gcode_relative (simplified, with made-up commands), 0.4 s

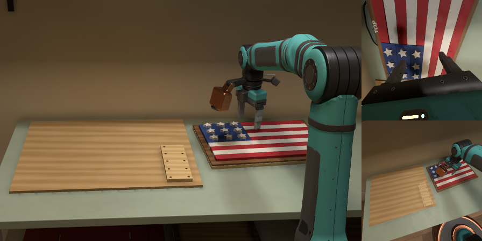R 659 209 104, 2 -4 -100, -78 -63 0, 85. Camera -910 201 823, 89 14 -43, 17 -98 5

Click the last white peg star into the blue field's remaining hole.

G91 G1 X-57.8 Y-49.9 Z40.4 A0.0 B0.0 C0.0 S110.0
